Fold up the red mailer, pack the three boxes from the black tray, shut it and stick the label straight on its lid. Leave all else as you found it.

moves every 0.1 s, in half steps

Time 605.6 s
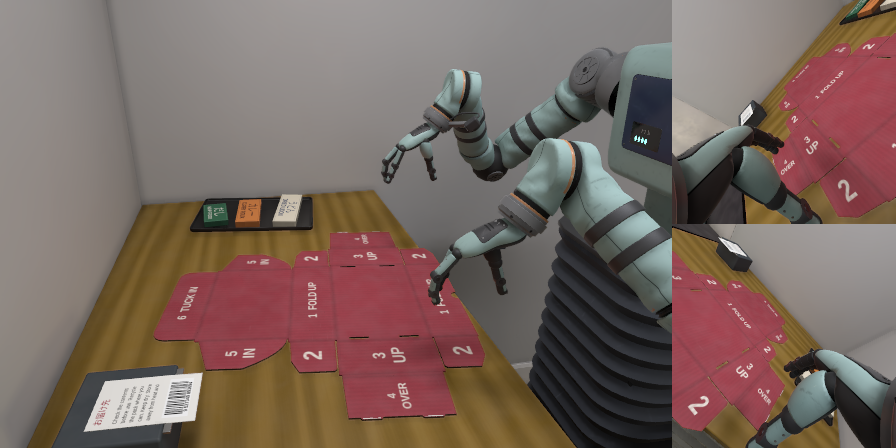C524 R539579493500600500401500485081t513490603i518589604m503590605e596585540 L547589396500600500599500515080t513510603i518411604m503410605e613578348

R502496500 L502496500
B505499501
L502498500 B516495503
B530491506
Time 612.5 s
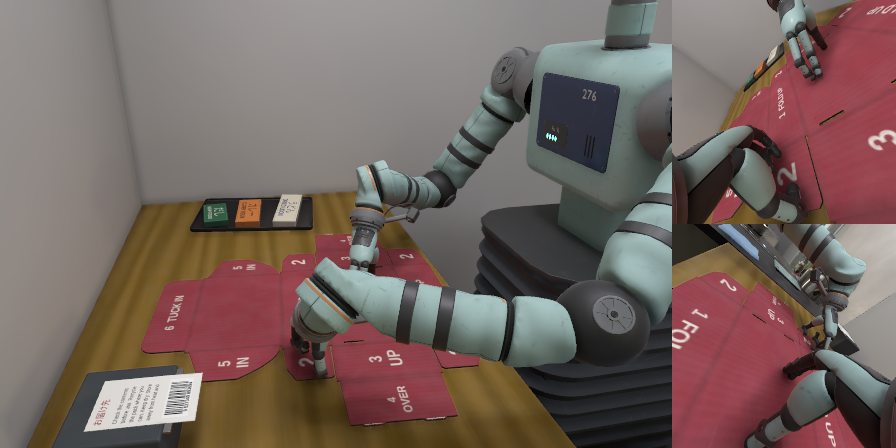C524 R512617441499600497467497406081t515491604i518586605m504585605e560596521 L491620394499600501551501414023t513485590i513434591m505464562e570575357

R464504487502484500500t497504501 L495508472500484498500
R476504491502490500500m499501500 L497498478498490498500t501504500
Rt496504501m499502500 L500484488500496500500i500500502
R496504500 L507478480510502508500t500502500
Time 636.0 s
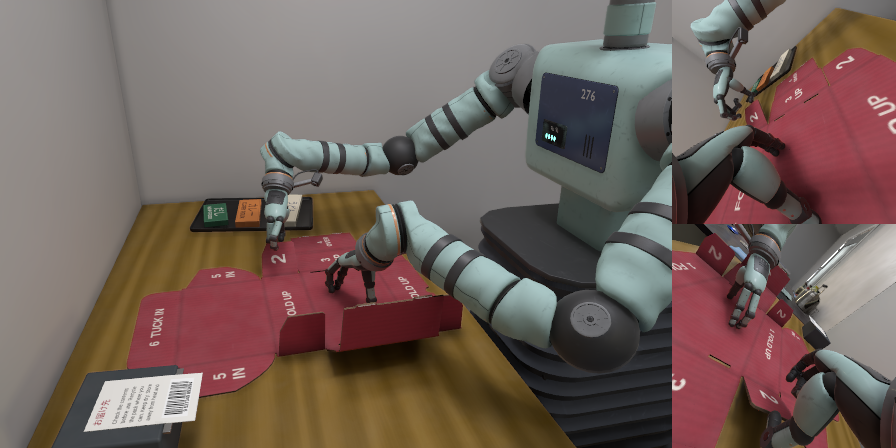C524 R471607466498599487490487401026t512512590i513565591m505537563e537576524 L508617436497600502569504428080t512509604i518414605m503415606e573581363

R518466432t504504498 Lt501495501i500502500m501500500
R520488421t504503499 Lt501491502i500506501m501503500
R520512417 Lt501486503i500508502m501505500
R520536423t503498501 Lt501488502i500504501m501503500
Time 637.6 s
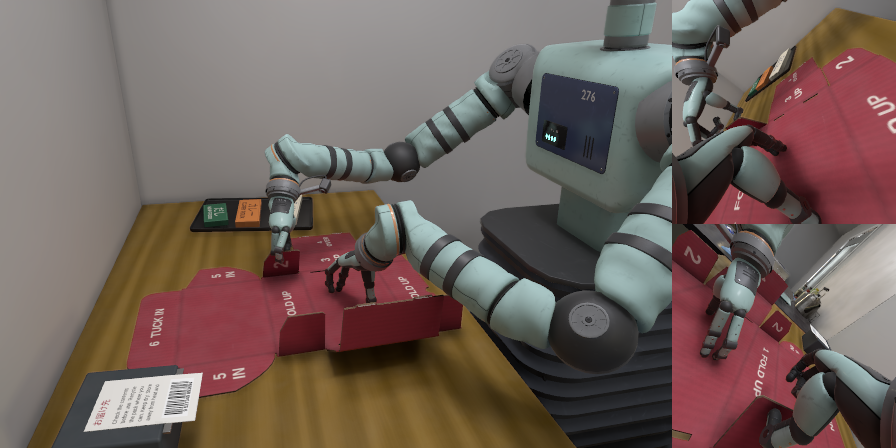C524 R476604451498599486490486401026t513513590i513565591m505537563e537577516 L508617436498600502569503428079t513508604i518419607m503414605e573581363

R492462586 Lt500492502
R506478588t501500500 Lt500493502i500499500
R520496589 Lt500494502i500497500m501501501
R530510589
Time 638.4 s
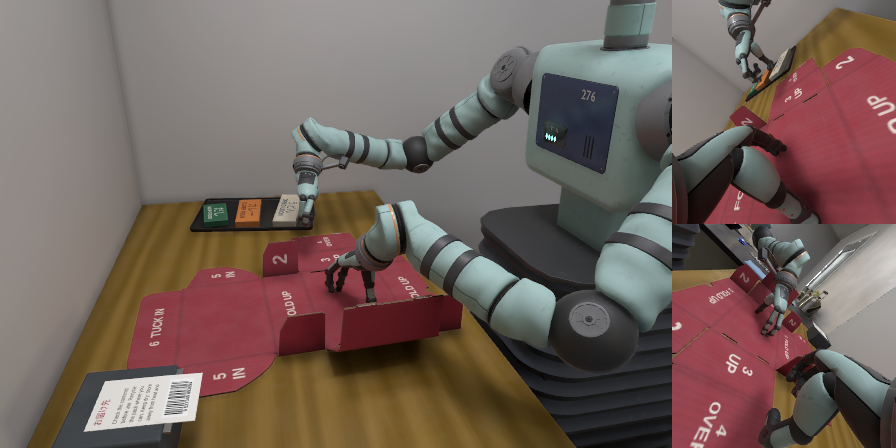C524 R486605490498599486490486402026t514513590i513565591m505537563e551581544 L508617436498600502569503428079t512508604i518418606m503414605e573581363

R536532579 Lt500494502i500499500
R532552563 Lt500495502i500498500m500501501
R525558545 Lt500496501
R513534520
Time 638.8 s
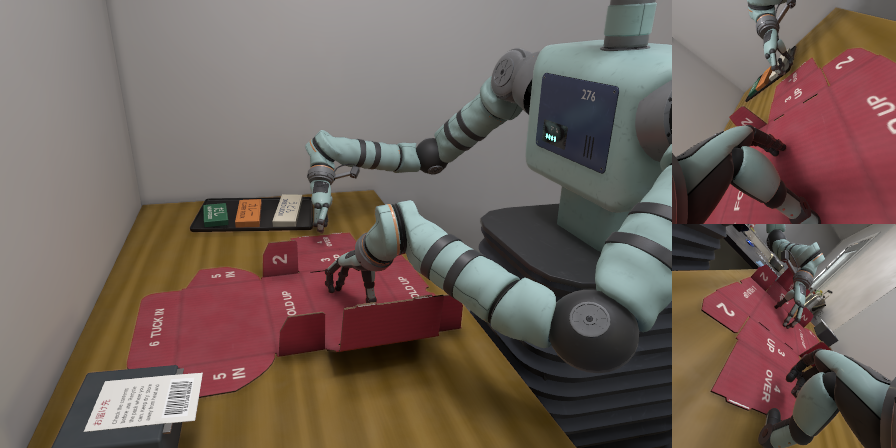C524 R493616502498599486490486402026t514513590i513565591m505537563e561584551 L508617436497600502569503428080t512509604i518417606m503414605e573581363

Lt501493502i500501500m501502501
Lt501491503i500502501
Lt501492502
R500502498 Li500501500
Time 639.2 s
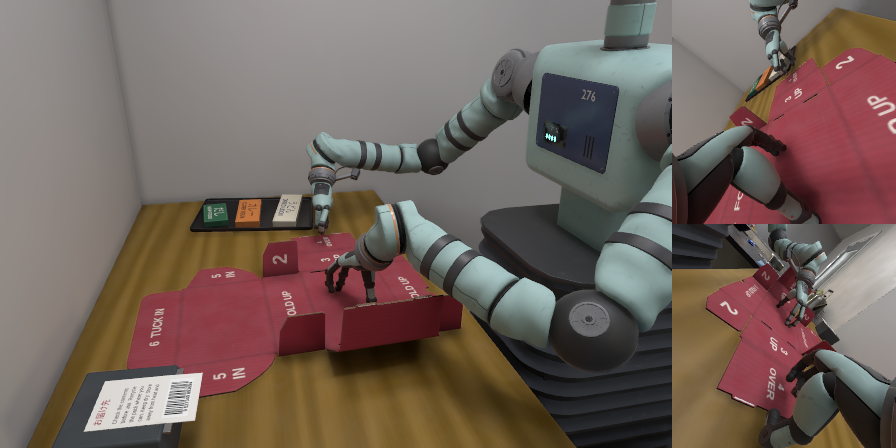C524 R493616502498599486490486401026t514513590i513565591m505537563e562584551 L508617436497600502569503428080t512509604i518418606m503415605e573581363

R500516496 Lt500491502i500501500
R500522490 Lt500492502
R502512486 Lt500494502i500498500m501501501
R504500486e502508488 Lt500495501i500497499
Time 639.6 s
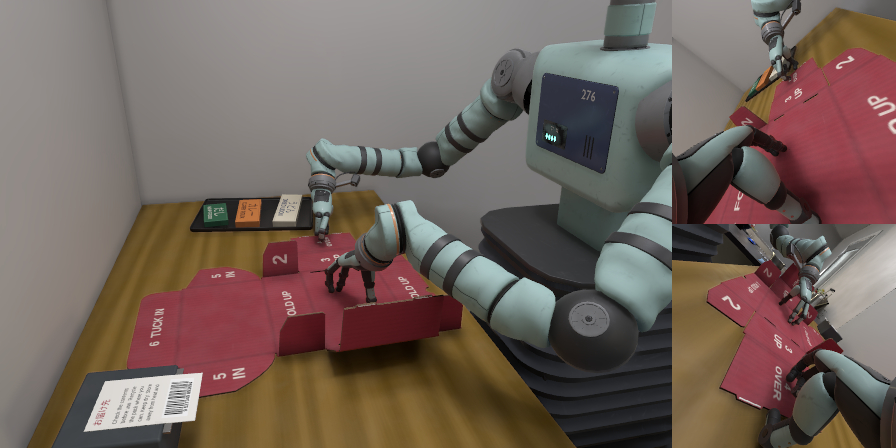C524 R493620500498599486490486401026t514512590i513565591m505537563e562586549 L508617436497600502569503428080t512509604i518418607m503415605e573581363

R502492490 Lt500494502
R502480492 Lt500491502i500501500m500502501
R502466490t501502500 Lt501493502i500501500m501501501
R504454484 Lt501495502i500499500
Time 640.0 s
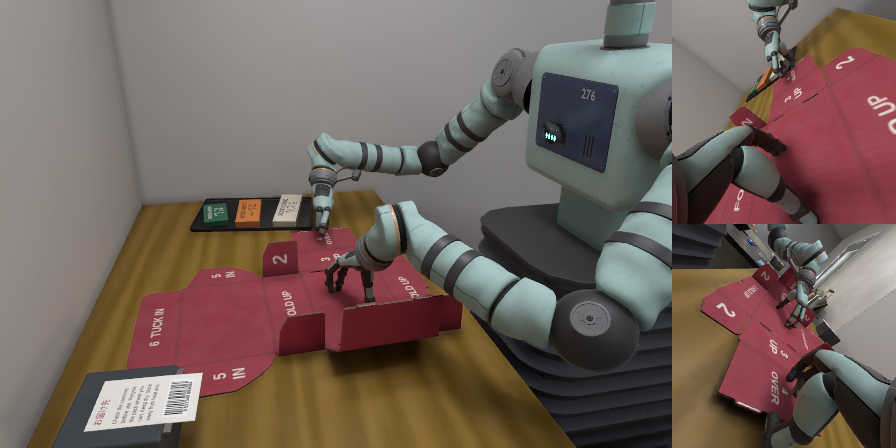C524 R493615499498599487490486401028t513511591i513565591m505537563e562585550 L508617436497600502569504428079t512508603i518418606m503415605e573581363

R507446472t502503499 Lt501496502m501500501
R509444458t502504498 Li500498500
R514448442t502505498 Lt501496502
R518462428t502505498
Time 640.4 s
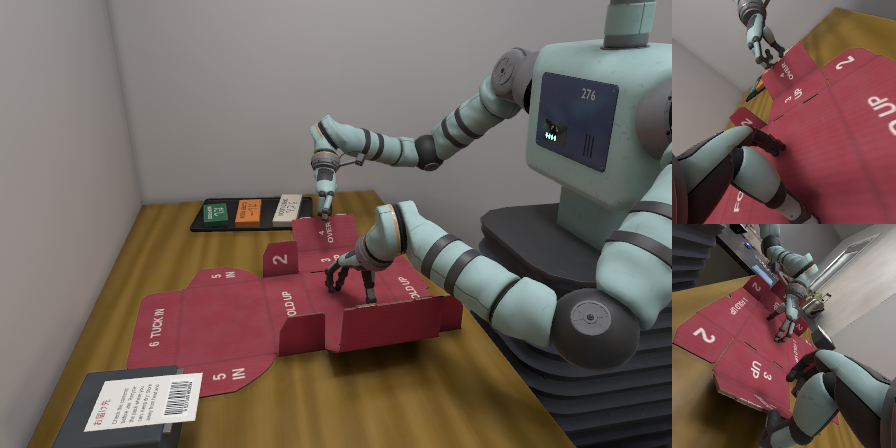C524 R495603491498599487490487401026t513512590i513565591m505537563e558582551 L508617436497600502569504428080t511510603i517416606m502415605e573581363

R520484417t503504499e487516468 Lt501493502i500501500m501500501
R514504436 Lt501492502m501501501
R498512498 Li500502500
R497508552 Lt501490502i500502500m501503501
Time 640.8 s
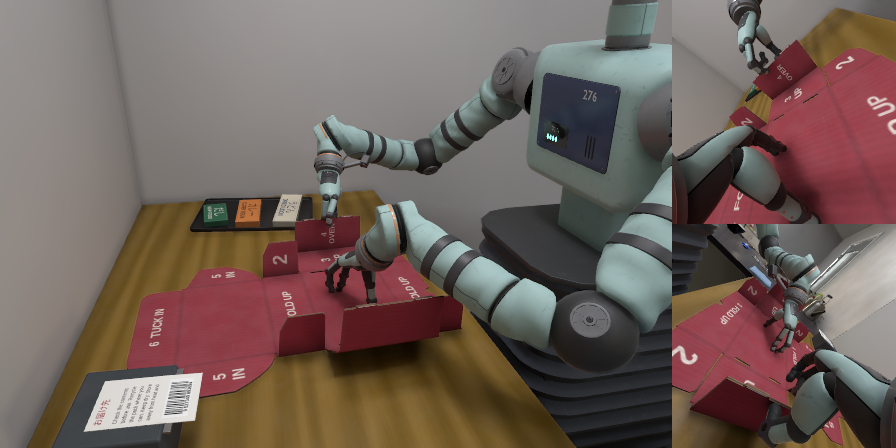C524 R497603485498599487490487401023t516516589i513565591m505537563e557583548 L508617435498600502569503428080t512509604i517419607m503414605e573581363

R516490574t499498501 Lt501491502i500501500
R544482561t498498501 Lt501492502i500498499m500501501
R573492520e557508534 Lt501493502i500497499
R589506482e564522516 Lt501494502i500496499
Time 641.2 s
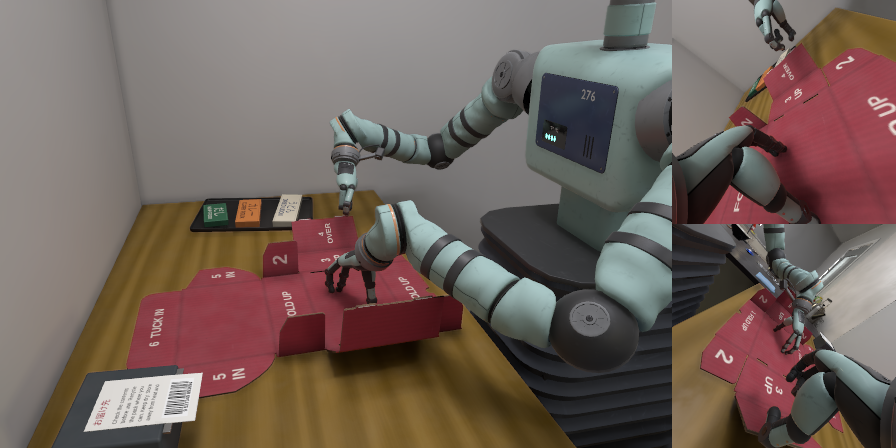C524 R509602494498599486490486401024t514514590i513565591m505537563e567582557 L508617436497600502569503428080t511510603i517420607m503415605e573581363

R589522466t499499500e564528504 Lt501495502m501500501
R575540466e560532492 Lt501496501i500496499
R547566471e553540473 Lt501493502i500499500m501501501
R521570479e539536467 Lt501489503i500502500m501503501
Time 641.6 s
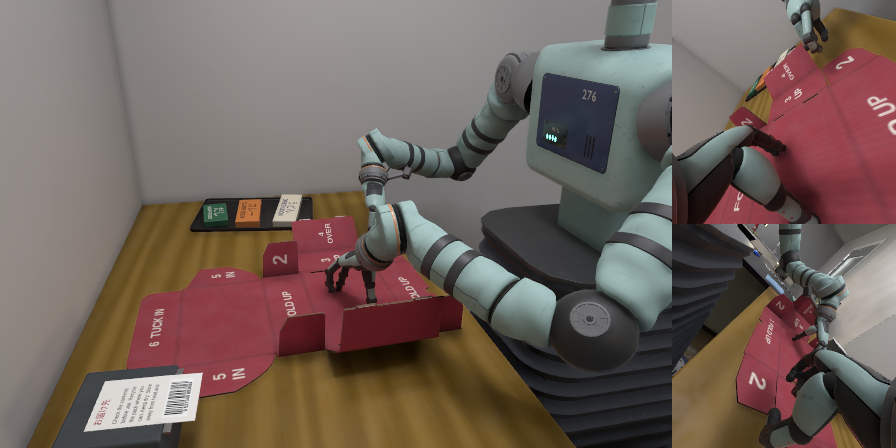C524 R522613487498599486490486401025t513513590i513565591m505537563e580590555 L508617436497600502569503428080t512509604i517418606m503415605e573581363

R506540488 Lt501490503m501502501
Lt501491502i500501500
R500500500 Lt501493502i500499500m501501501
Lt501494502i500498500
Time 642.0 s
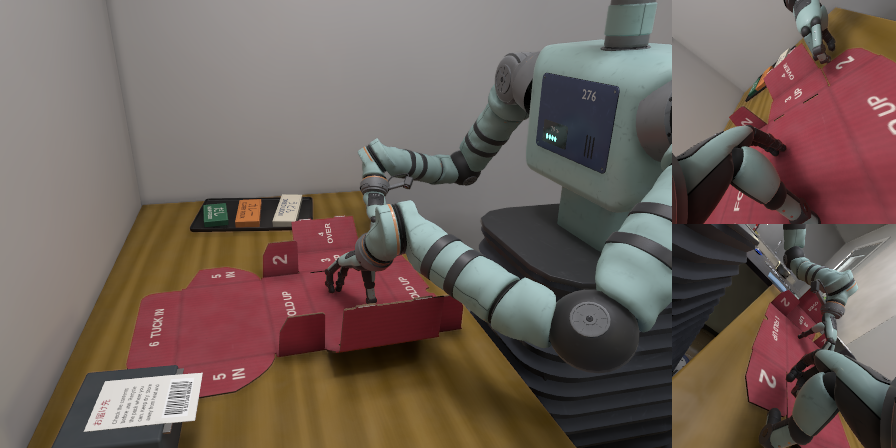C524 R523616487498599486490486401025t513513590i513565591m505537563e583592553 L508617436497600502569503428080t512509604i517418606m503414605e573581363

R500502498 Lt501495502
R500516494
R502522490 Lt501492502i500501500
R504512486 Lt501491502i500502500m501502501
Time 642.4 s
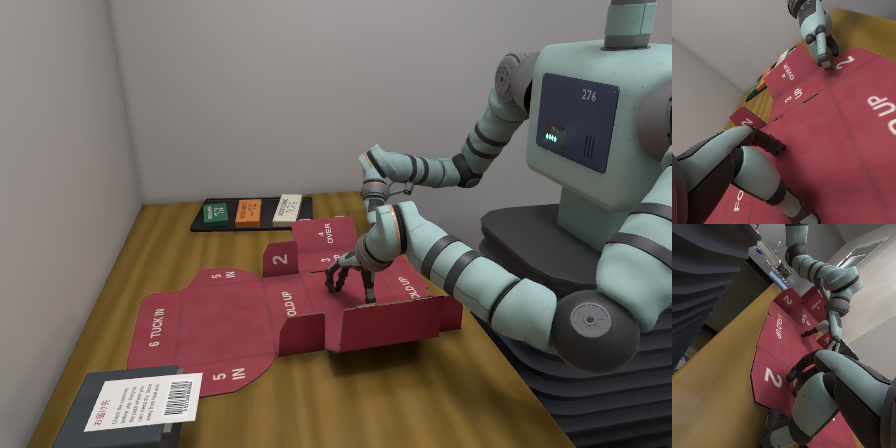C524 R523620485498599486490486401025t513513590i513565591m505537563e584593551 L508617436497600502569504428080t512508604i517417606m503415605e573581363

R504500486
R502492490 Lt501493502i500501500
R500482492 Lt501495502i500499500m501501501
R500468490 Lt501495502m501500501
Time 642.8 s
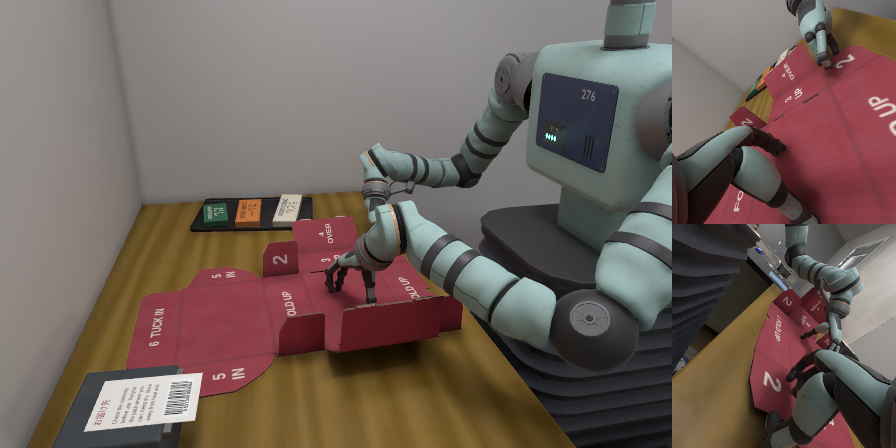C524 R523617484498599486490486401027t513511591i513565591m505537563e583593551 L508617436497600502569503428080t511509604i517417606m503415605e573581363

R502456484t501503499e482492504 Lt501495502i500498500
R505450476e476494501 Lt502496502
R509448462e470494497
R513454446t502504498e464498487 Lt502495502
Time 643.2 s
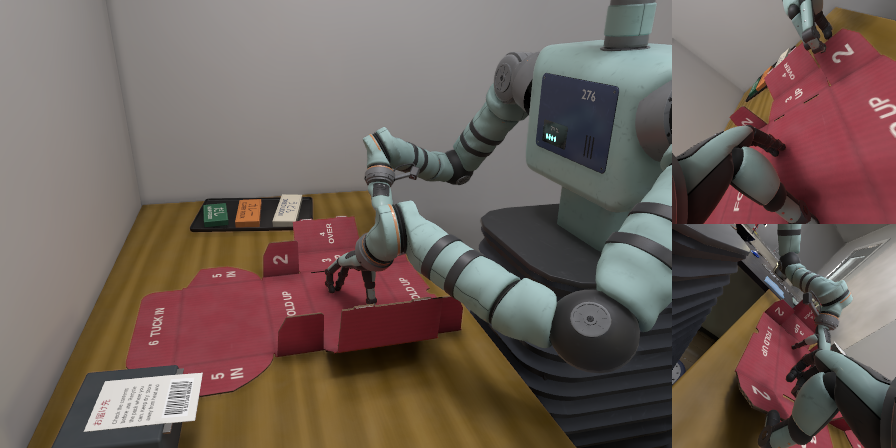C524 R525607479498599487490487401027t514512591i513565591m505537563e578591552 L508617436497600502569504428080t510510603i517416606m503415605e573581363

R516466434e467504473 Lt502492502i500502500m501501501
R518484422t501504499e473516457 Lt503488503i500504501m501502501
R518508416e486526444 Lt504491503i500502500m501501501
R516536420t500500501e506534438 Lt504492503i501500500m501501501
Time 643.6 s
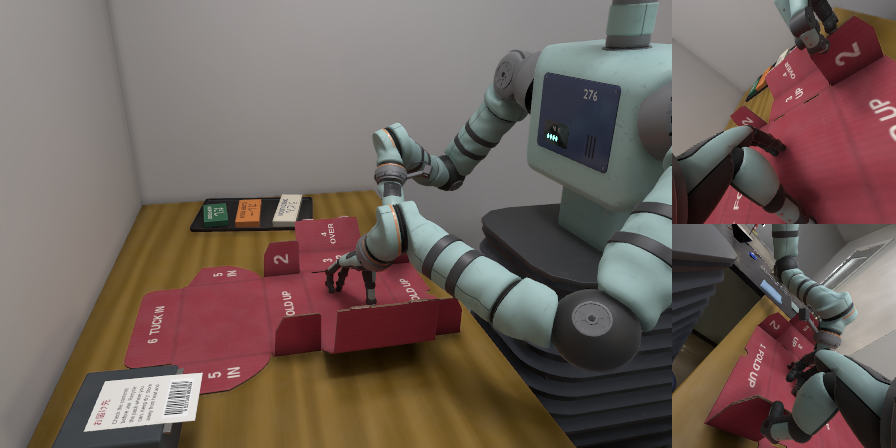C524 R529604463498599488490487401019t515520588i513565591m505537563e570593544 L508617435497600502569503428080t508509603i517417606m502414605e573581363

R512556434t500495502e526536443 Lt505494502m501501501
R511554452t499495501e531530455 Lt504496502i500499500
R509546470t499496501e529522469 Li500499500
R506538484t499497501 Lt504494502
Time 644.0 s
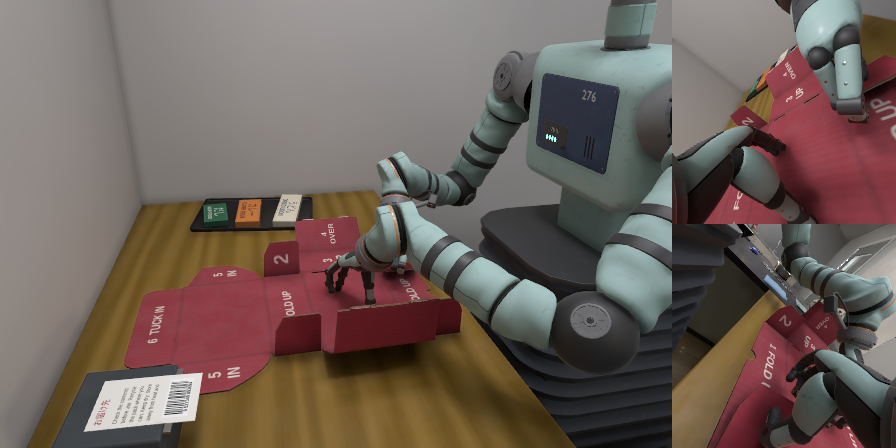C524 R531616453499599487490487401025t514514590i513565591m505537563e575599534 L508617435497600502569504428080t509510603i518416606m503415604e573581363

R502528492t499498501 Lt504495502
Lt504494502
R500496504 Lt504491503i500503501m501502501
R496468512
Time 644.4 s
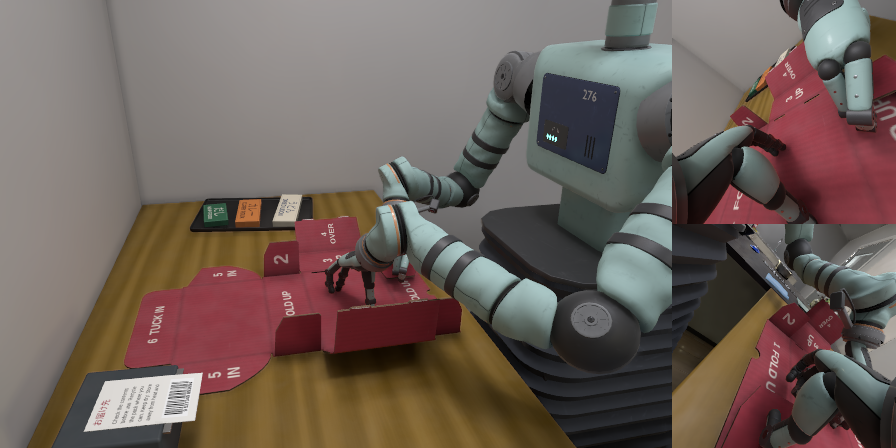C524 R531616453498599487490487401026t513513591i513565591m505537563e577600533 L508617435497600502569504428080t509509603i518417606m503414604e573581363

R491442526
R487438544e473474537
R490452556502496502500e485474544 Li500501500
R502478558508488508500t500501500e497478546
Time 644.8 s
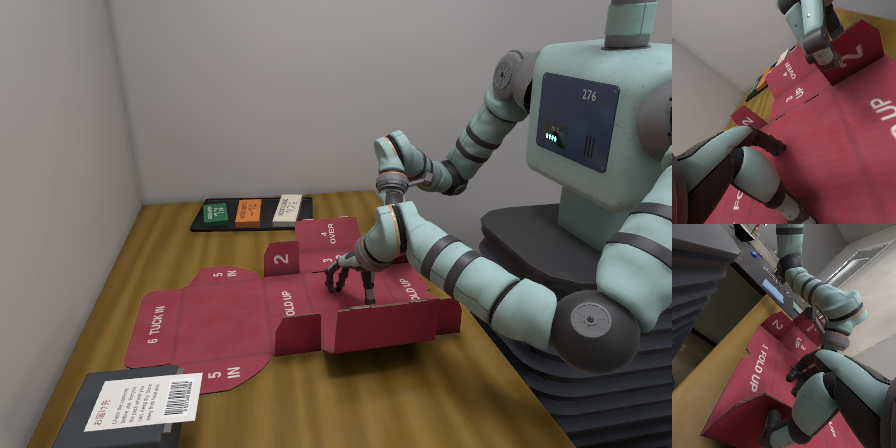C524 R529605463497599488492488401026t513512591i513565591m505537563e572595541 L508617435497600502569504428080t509509603i518418606m503415604e573581363

R512500556514480514500
R514506554516478516500 Lt504492503
R513506546514482514500
R507502524508490508500
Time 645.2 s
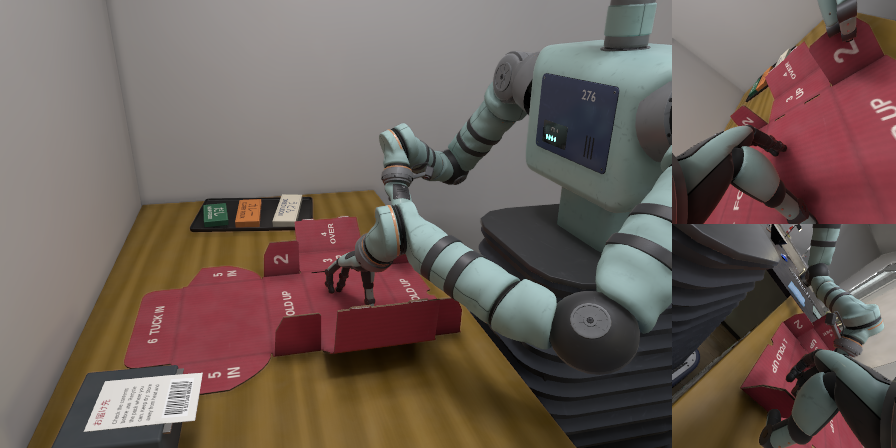C524 R532607474486599496507497400026t513513591i513565591m505537563e574591551 L508617435497600502569504428080t509509603i518419607m503415604e573581363

Li500499500
hold
hold
Rt501504500i501496501
Rt501505500
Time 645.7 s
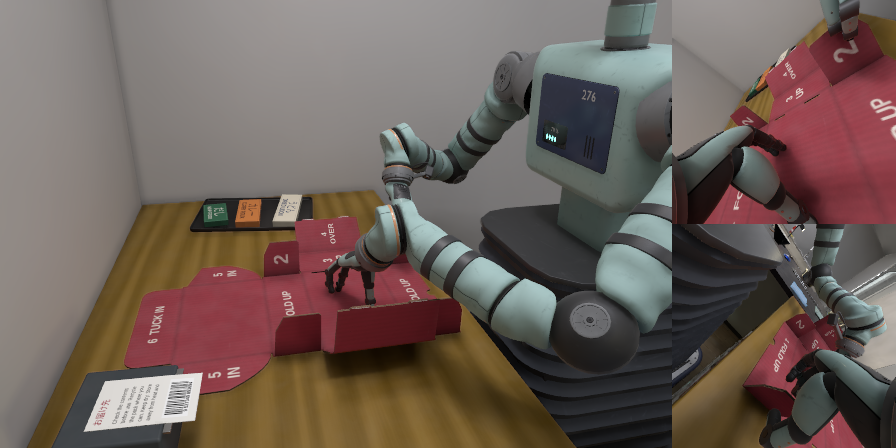C524 R532607474486599497508498400025t513513591i513565591m505537563e574590551 L508617435497600502569503428080t509509603i518417606m503415604e573581363

Ri501495500
Ri500495500
Ri500495500
Rt500501500i500495500
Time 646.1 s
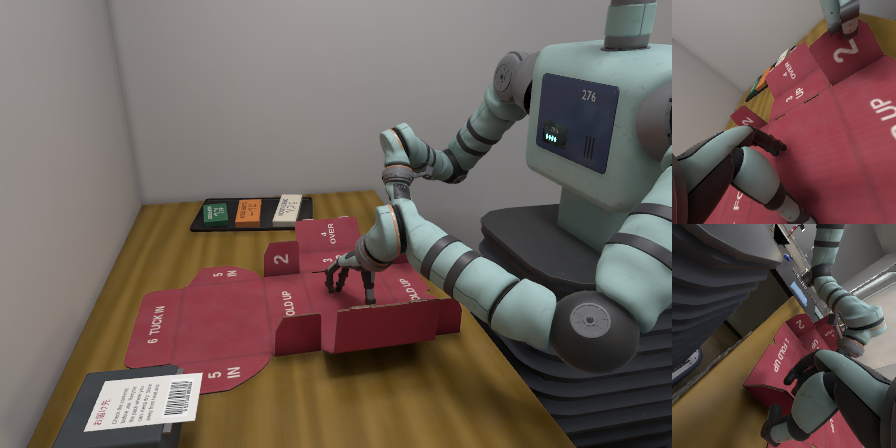C524 R532607474486599497508498400017t514518591i514558592m505537563e574590551 L508617435497600502569503428080t509509603i518417606m503415604e573581363

Rt500503500i500495500
Rt501504500i501495500
Rt501504500i501495500
Rt501504500i501495500
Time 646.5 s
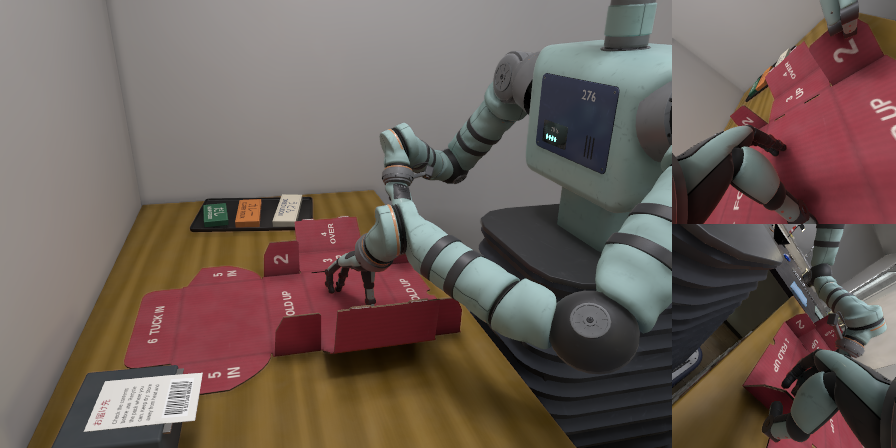C524 R532607474486599497508498400011t514521591i515553592m505537563e574590551 L508617435497600502569503428080t509509603i518417606m503415604e573581363

Rt500504500i500495500
Ri500495500
Rt500504500i501495500
Rt500504500i501495500
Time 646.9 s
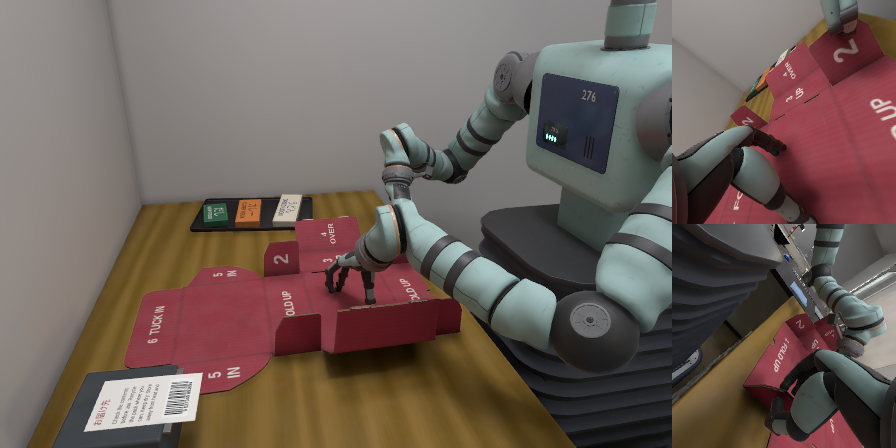C524 R532607474486599497508498400004t515525591i515547592m505537563e574590551 L508617435497600502569503428080t509509603i518417606m503415604e573581363

Ri501495499
Rt500504499
Rt500505499
Rt500502500
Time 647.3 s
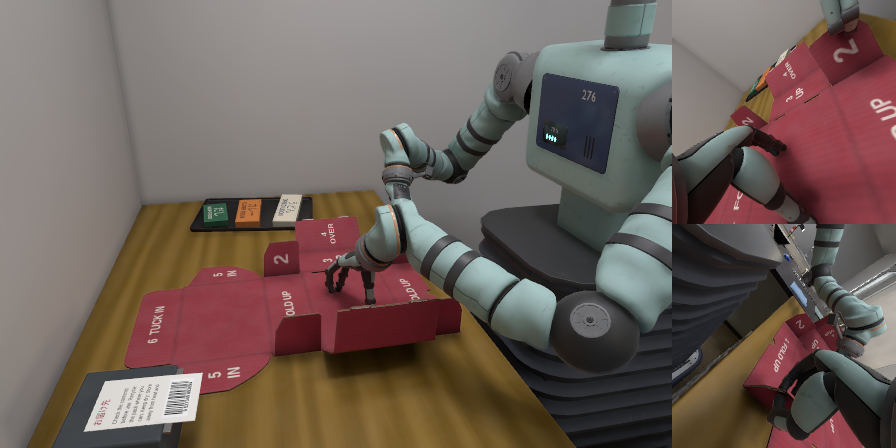C524 R532607474486599497508498400000t515529591i516543592m505537563e574590551 L508617435497600502569503428080t509509603i518417606m503415604e573581363

Rt501504497i501495497m500500499
Rt501509494i502490493m500500497
Rt502514491i503486489
Rm500500497
Rt502515492i503486490m500500497
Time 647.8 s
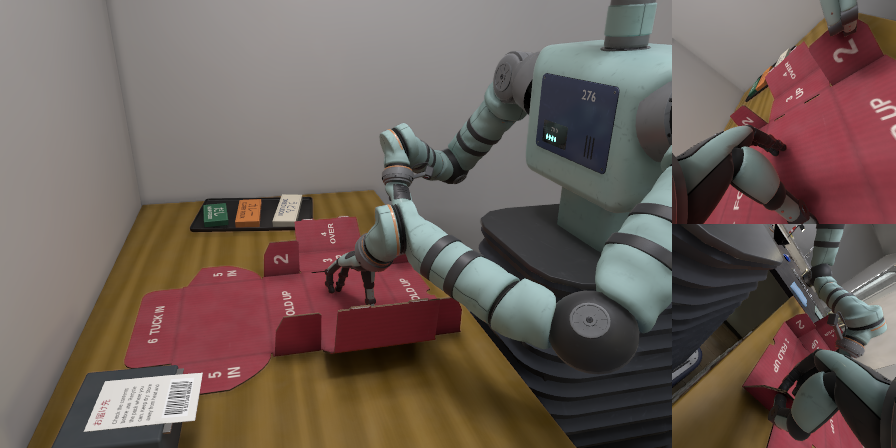C524 R532607474486599497508498400000t514530590i516543591m505537559e574590551 L508617435497600502569503428080t509509603i518417606m503415604e573581363

R500498502
Rm500500497
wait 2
R492488490500504500500i503485489m500500498 L504518500496500496500
R481478481500508500500 L502518500494500494500
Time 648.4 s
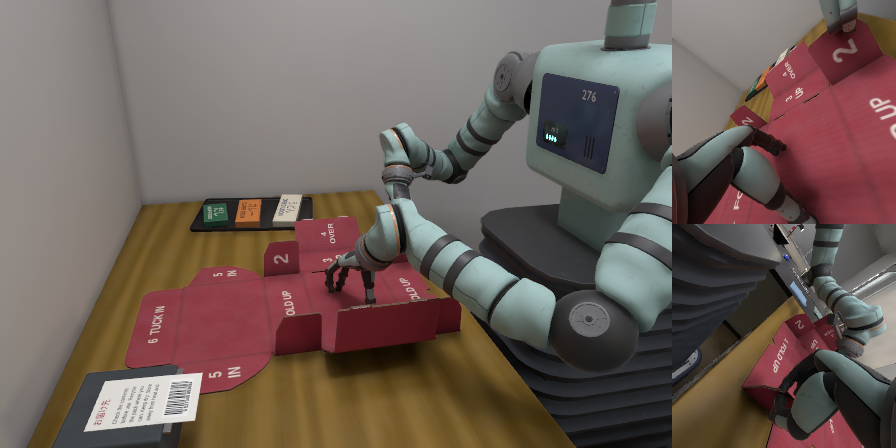C524 R531606473486599497507497400000t514531590i516543592m505537556e573590551 L508617436498600501569502428080t510508604i518417606m503414604e572581363

R467476481e461494479 L502518498
R454476483m500500498e455492477 Lt502495501i500501500m500502501
R444482484e453488477 Lt502497501i500501500
R438490482e455490475 Lt502498501i500500499
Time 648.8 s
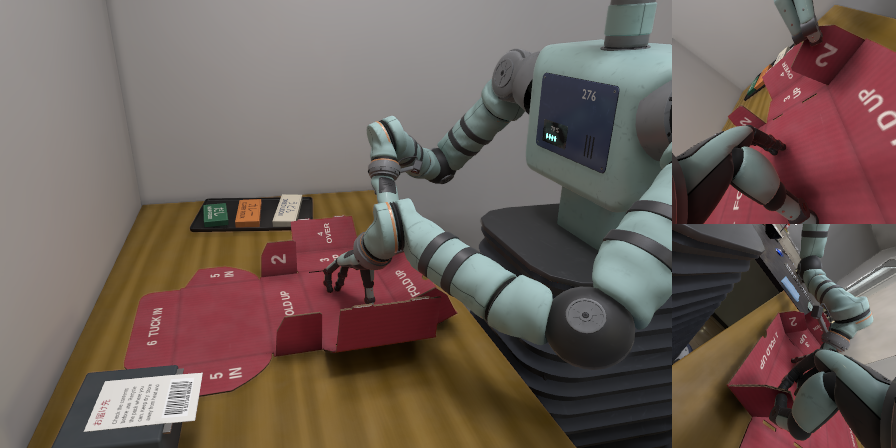C524 R522602470486599497505497400000t513531590i516543592m505537554e564589546 L508617436498600500569501428079t510507604i518417606m502412604e572581364

R438502482e463496471
R442512484e473500469 Lt502499501m501502502
R450520487 Li500498500
R458526487
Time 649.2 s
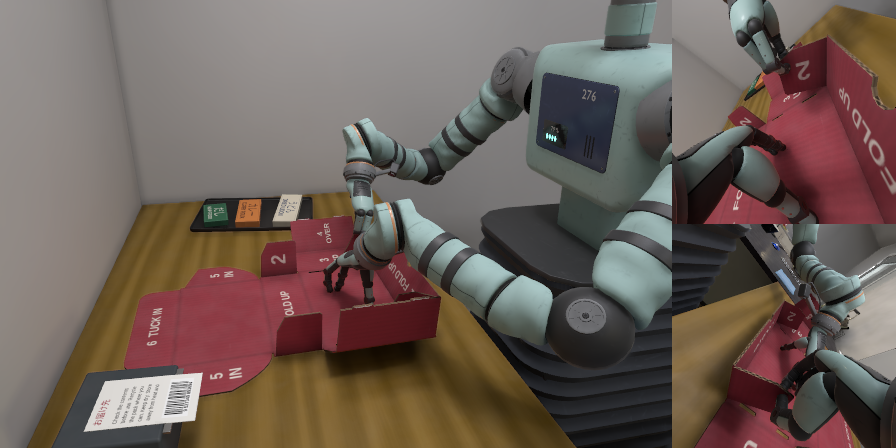C524 R510603466487599497505498400000t512531590i516542592m505537553e557588540 L508617436498600501569502428080t510507604i517416606m502412604e572581364

R468526489
R476524493
R486516496t506513493i503485488m500501499 Lt502499500
hold
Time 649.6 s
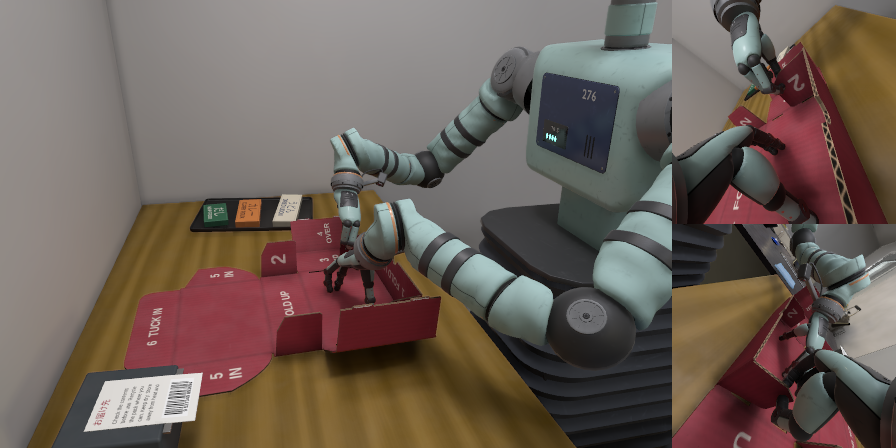C524 R505608465486599497505498400000t512531590i516542592m505537553e556588537 L508617436498600501569502428080t510507604i517415605m502412604e572581364

hold
R500502500 Lt502499501
Rt505512493i502488491
Rt505509498i501491496m500499503 Lm501502501
Rt504500508i499508510m499499520
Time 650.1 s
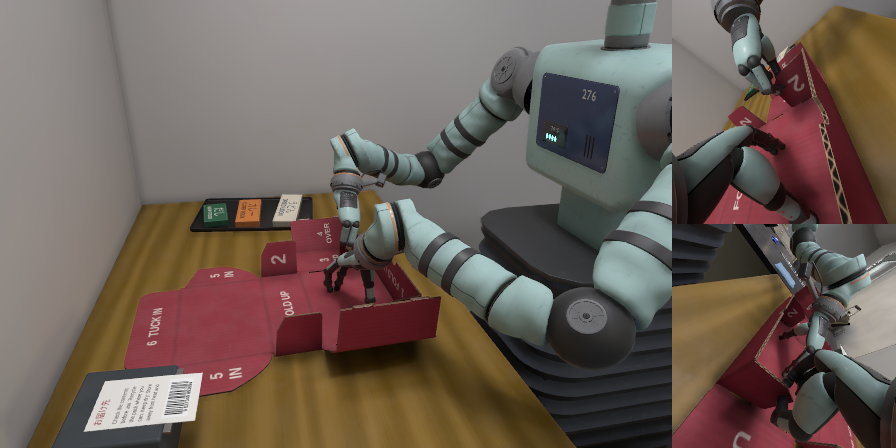C524 R505608465486599497505497400000t512530590i517542592m505538553e556588537 L508617436498600501569502428080t511507604i517415606m502412604e572581364

Rt502477516i498533515m498513543
Rt500462512i499540512m498540548
Ri502537503m499554536
Rt499478499i503520497
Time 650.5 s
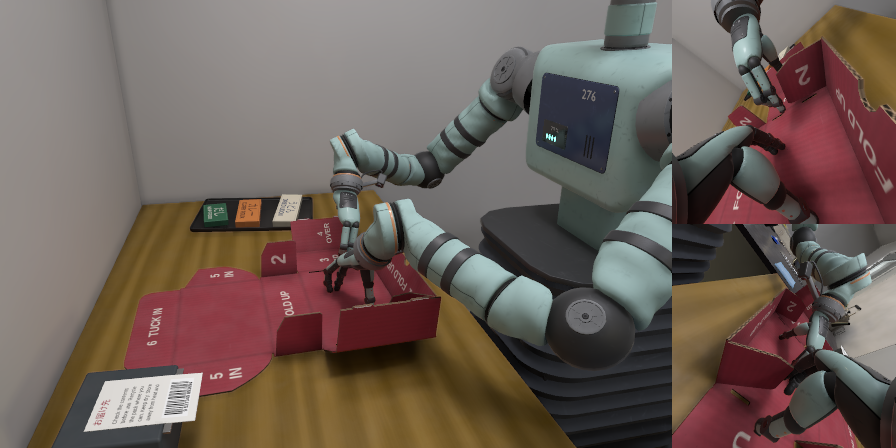C524 R505608465486599497504498400060t513501605i515579607m503567604e556589537 L508617436498600500569501428080t511507604i517415605m503412604e572581364

Rt500489498m500520502
Rm500508499
hold
hold
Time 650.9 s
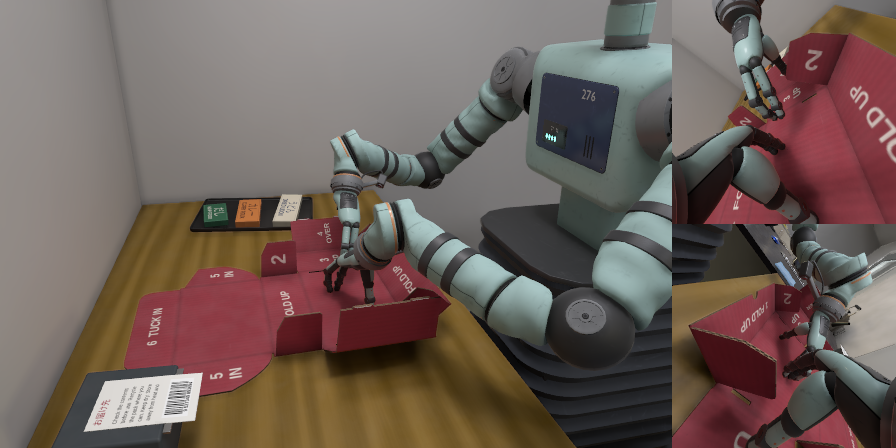C524 R505608465486599497504498400081t513490603i518589604m503589605e556589537 L508617436498600500569501428080t511507604i517415605m502412604e572581364

Rm500501500
Rt500503501i500497501m500498500
R476488509500496502500t500511501i500490501m500493500 L504504498
R441474524502488504500t500516501i500485501m500488500 L506486498
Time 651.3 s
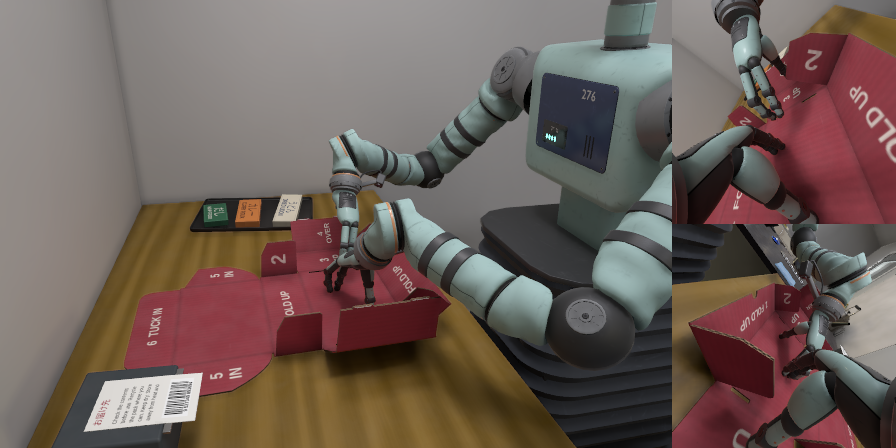C524 R503607465486599497505498400081t513493604i518585605m503587605e555588537 L508617435499600500569501428080t511506604i517415605m502411604e572581363

R420476516502484506500i500487500m500488500e447466481 L510482508498510496500
R414488494502484506500t499511500i500489500m500488500e445470454 L517488520500524498500t501501500i500499500
R425494478500486506500t499512500i500489500m500488500e450474445 L523494529500532500500
R441496472502488506500t500513500i500488500m500488500 L525496529500534500500
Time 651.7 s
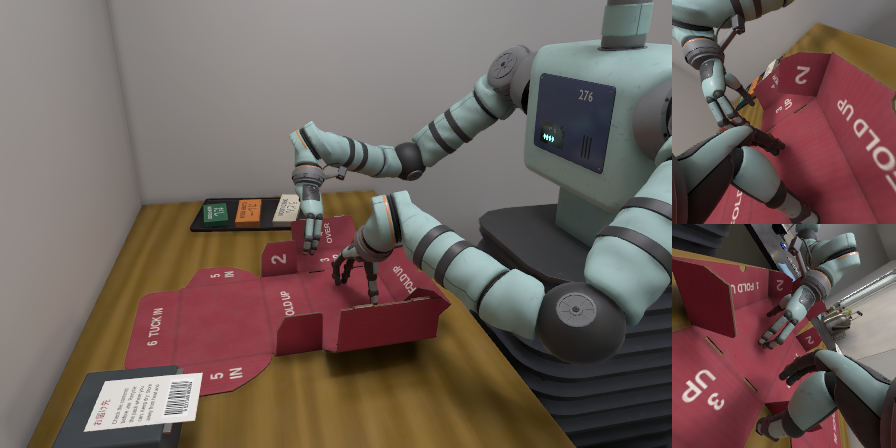C524 R484605466483598496517499402049t512509605i518569606m504572605e543581529 L511615439500600499558500418080t512507604i517414605m503414605e569579364

R451498471502490506500t500512500i500488500m500488500 L525498529500534500500
R453498471500492506500t500509500i500494500m500488500 L523500529500534500500
R469498479500494504500t500503500i500495500m500495500 L515512520500524500500
R488498492t500503500m500495500 L508528508e508516516
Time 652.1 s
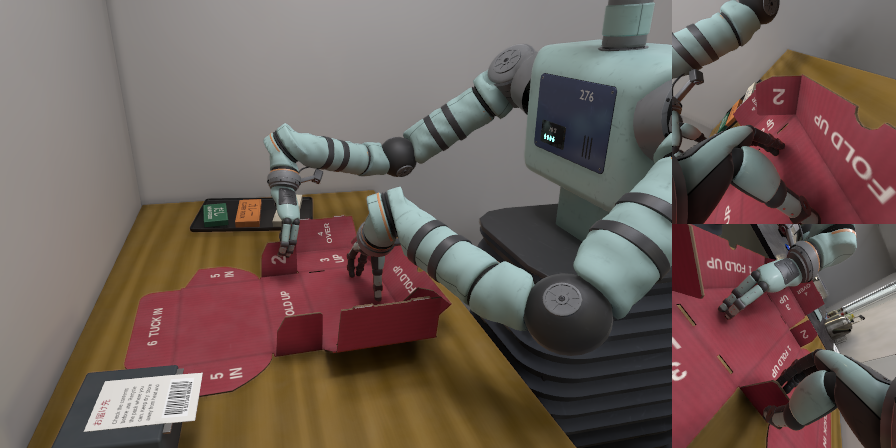C524 R474605460480598495524500403026t512520605i518559606m504559605e536575520 L515616445500600499538499407080t513507604i517414605m503414605e567578366

Rt501504499i500495499m500499500 L506524502
Rt500500499i500499500 L506520498498500498500
Rt500501500m500499500 Lm502499502
Rt500499500
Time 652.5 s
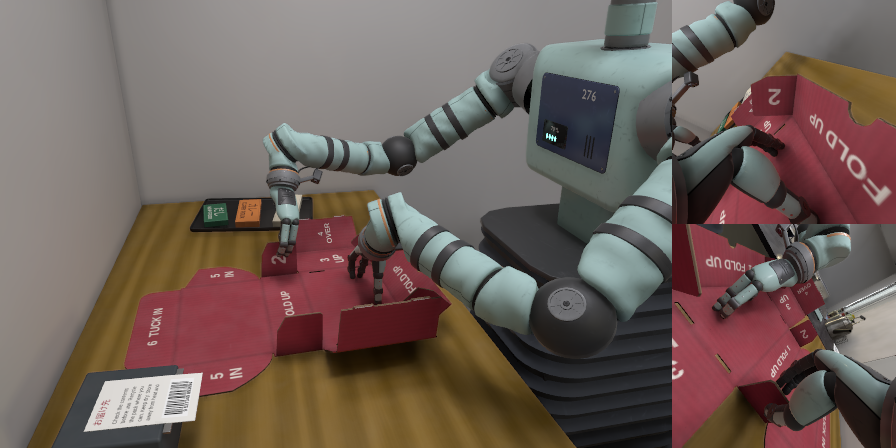C524 R474604460480598495524500403022t513522604i518556605m504558605e536575520 L515617445498600501537502407080t511508604i517414605m502415604e569579367

Lt502500500i501501500
Lm503498503
hold
hold
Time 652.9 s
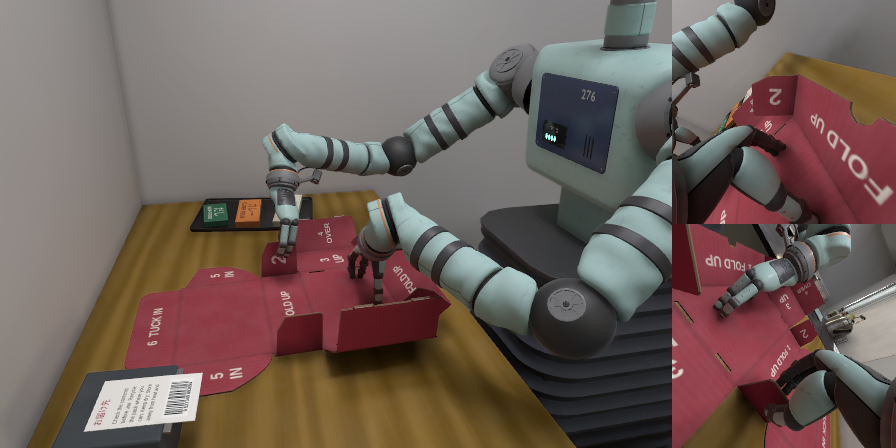C524 R474605460480598495524500403022t513522604i518556605m504557605e536575520 L515617445498600502537502407080t512508604i518416606m502415605e569579367

R500498502 Lt502499501i500497499m503497503
Li500496498m504497502
Li500496498
hold
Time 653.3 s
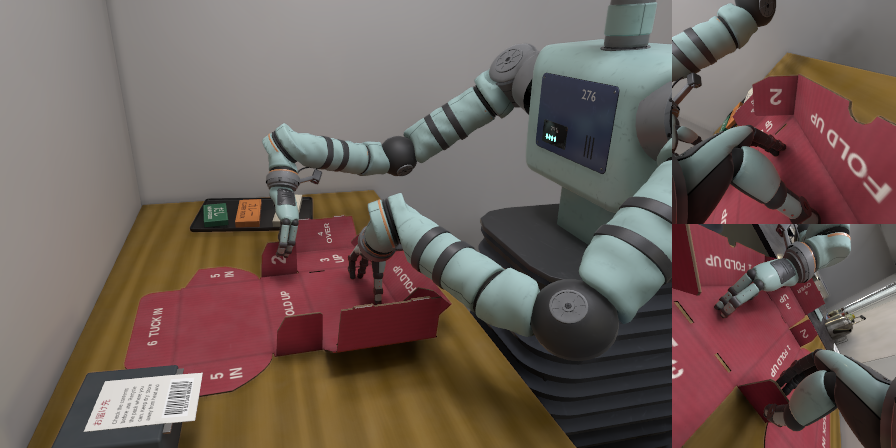C524 R474605460480598495524500403022t513522604i518556605m504557605e536575520 L515617445498600502537503407079t513507604i518416606m503414605e569580367

Rt500503500i500495500m500496500 Li500497499
R500500504t500504500i500494500m500495500
Ri500494500m500495500
Rt500503500i500494500m500495500 Lm504497501
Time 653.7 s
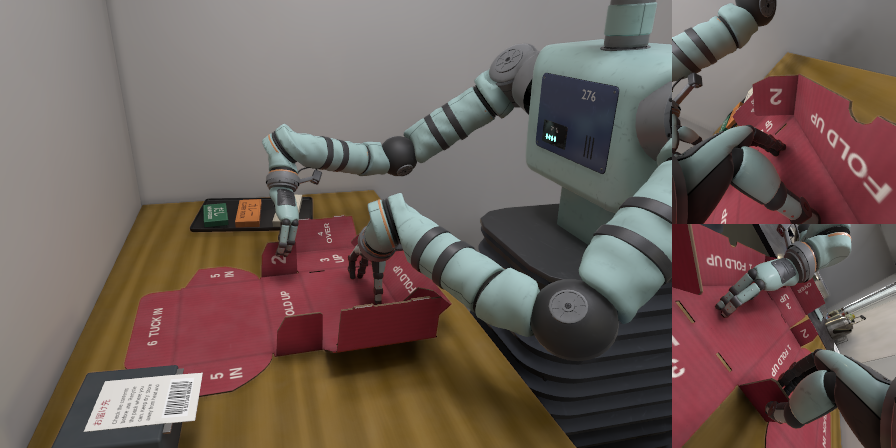C524 R474605460480598495524500403013t513525604i518551606m504552605e536575520 L515617445498600502537503407079t513507604i518416606m503414605e569580367

Rt500503500i500494500m500495500
Rt500503501i500494500m500495500 Lm504496501
Rt500503501i500493500m500495500
Rt500504500m500495500
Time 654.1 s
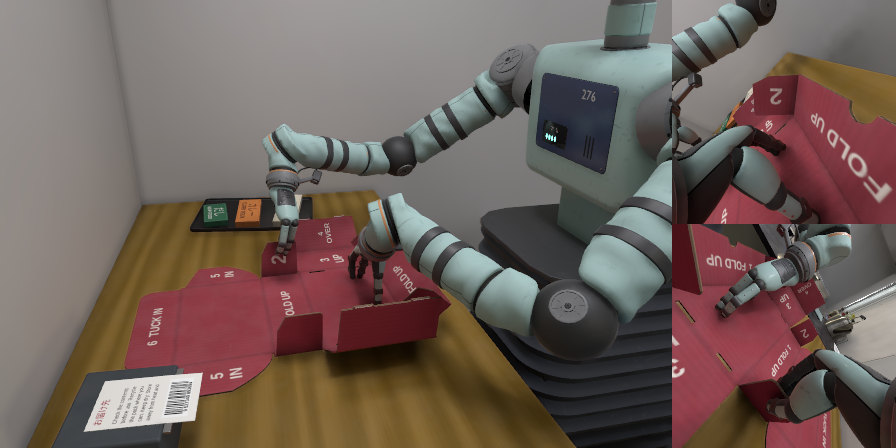C524 R474605460480598495524500403004t513528605i518544606m504546605e536575520 L515617445498600502538503407079t513507604i518416606m503414605e569580367

Rt500506500m500495500
Ri500499500
R502496504t500509497i499494498m500498499
R510494504t502519491i498486493m500495496
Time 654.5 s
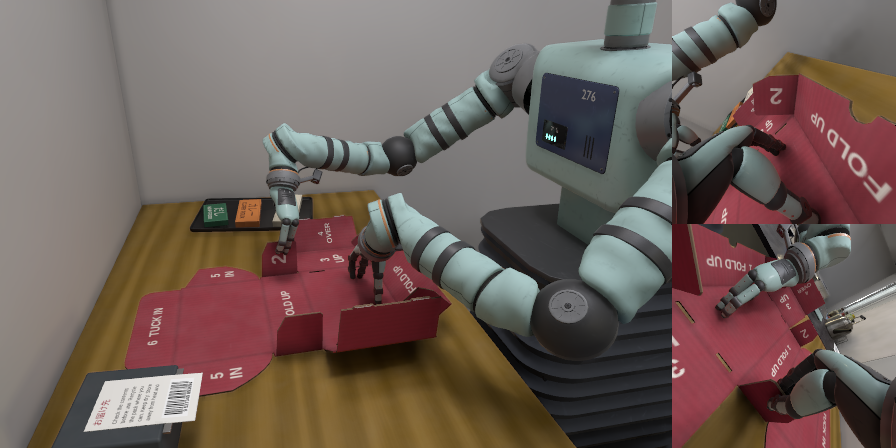C524 R475605460480598495524500403000t513531605i518543606m504544606e536575520 L515617445498600502538503407079t513507604i518416606m504414605e569580367

R518492504t503528485i498479489m501491494
R524490507
R530490509t503528486 Lm502496501
R538492509i497480489 Lt500500499
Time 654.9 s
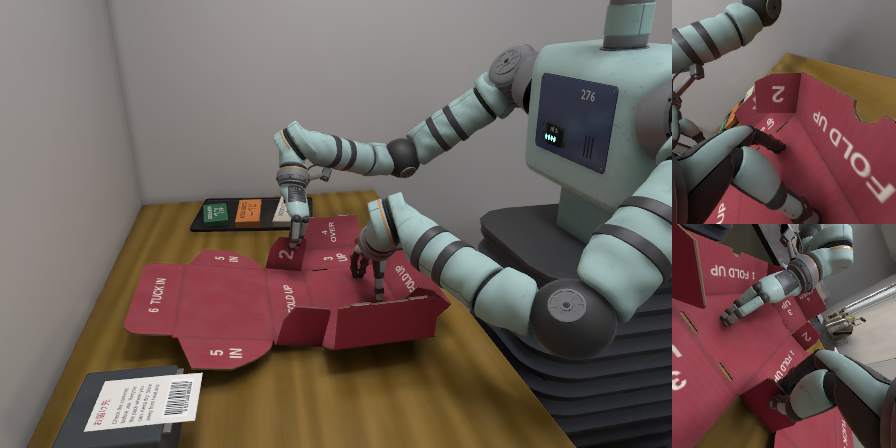C524 R480603461479598495524500403000t512532604i517542605m506542604e538577524 L515617446498600502537502407080t514507604i518416606m507413605e569579367

R542496507t504527486
R542504509 Lm497497501
R542512509
R542520509t507528486 Lt499498500m496497501
